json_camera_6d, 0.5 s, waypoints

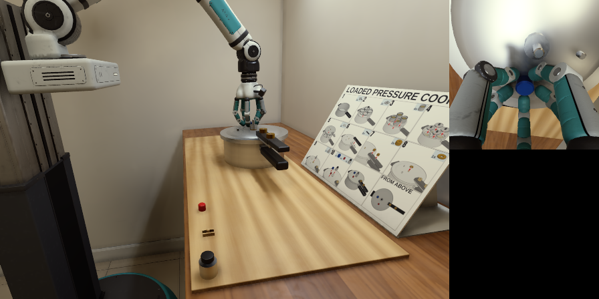R 96 -106 977, 4 95 29, -85 -12 52, 32, tips 0 -24 146, 23 -8 147, 14 20 146, -14 20 146, -23 -7 147. Base. Camera 328, -4 -95 -30
{"arm": {"position": [0.096, -0.106, 0.977], "rotation": [-0.532, 0.271, -0.802, -0.846, -0.120, 0.520], "gripper": 0.032, "thumb": [0.000, -0.024, 0.146], "index": [0.023, -0.008, 0.147], "middle": [0.014, 0.020, 0.146], "ring": [-0.014, 0.020, 0.146], "little": [-0.023, -0.007, 0.147]}, "base": [0.000, 0.000, 0.000]}

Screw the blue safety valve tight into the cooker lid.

{"arm": {"position": [0.095, -0.106, 0.977], "rotation": [0.117, 0.284, -0.952, -0.992, 0.077, -0.099], "gripper": 0.023, "thumb": [0.000, -0.019, 0.146], "index": [0.017, -0.006, 0.147], "middle": [0.012, 0.016, 0.146], "ring": [-0.011, 0.017, 0.146], "little": [-0.018, -0.005, 0.147]}, "base": [0.000, 0.000, 0.000]}
